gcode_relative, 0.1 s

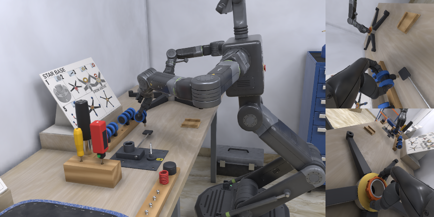R 489 -337 69, 0 0 -100, 0 100 0, 73, tips 15 2 124, 24 88 125, 6 92 126, -10 40 66, -21 39 59. L 446 290 129, 45 3 -89, -6 100 0, 41, tips 16 -18 124, 24 -74 125, 6 -74 125, -10 -43 56, -22 -42 51. Base. Camera -66 1529 591, 30 -90 -32, -95 -30 -4

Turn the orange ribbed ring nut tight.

T1 G91 G1 X0.0 Y0.0 Z0.0 A0.0 B0.0 C0.0 S52.9
T1 M100 (thumb) 0.0 8.4 0.0
T1 M100 (index) -1.0 -4.2 0.0
T1 M100 (middle) -0.5 -3.6 -0.1
T1 M100 (ring) 0.0 0.0 -2.0
T1 M100 (little) 1.0 0.0 -1.0
T2 G91 G1 X0.0 Y0.0 Z0.0 A0.0 B0.0 C0.0 S25.7
